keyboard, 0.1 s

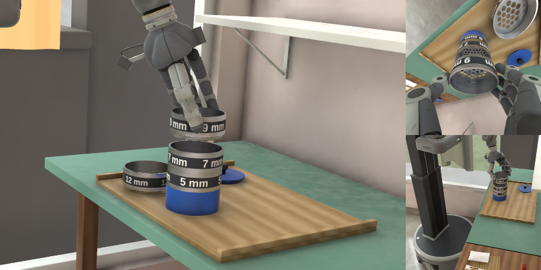R 4 237 1245, 41 91 -1, 2 0 100, 97, tips 0 -60 176, 30 54 178, 0 60 178, -30 55 178. Camera 427, 2 22 98, 100 -7 0

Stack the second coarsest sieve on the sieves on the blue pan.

> f6 s2 x15
